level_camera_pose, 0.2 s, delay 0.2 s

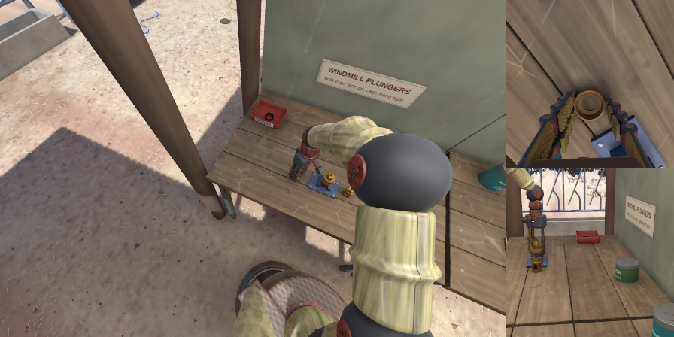R 213 812 401, 0 100 -1, 84 0 54, 46. Base. Camera 1715, 0 88 47, 100 0 0
R553703350500600499584500554046 B500500500

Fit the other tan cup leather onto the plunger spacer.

R553684350500600500586500551044
